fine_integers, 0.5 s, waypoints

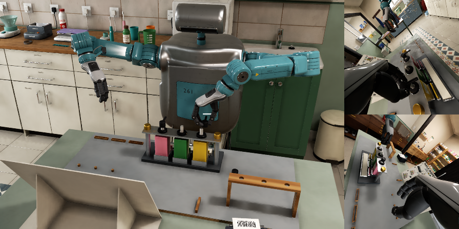R 463 -328 253, -1 1 -100, 72 70 0, 32, tips 15 23 124, 24 70 125, 6 70 125. L 489 89 206, 1 1 -100, -30 96 1, 15, tips 15 -32 124, 25 -62 125, 6 -62 125. Base. Camera 1622 247 834, -86 -21 -46, -24 97 0
46269,-32795,25265,-12155,-28851,-47,3189,1466,2326,12442,2384,6984,12535,642,7046,12533,48855,8860,20636,-4683,30994,185,1500,1494,-3229,12376,2469,-6208,12483,639,-6249,12473,0,0,0

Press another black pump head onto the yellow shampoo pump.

46274,-32781,25268,-12153,-28853,-60,3238,1483,2326,12447,2384,6980,12532,640,7039,12536,48542,7587,20348,-4030,31107,3,18,1859,-5728,11447,2189,-4910,12048,580,-5046,11958,-3,2,0
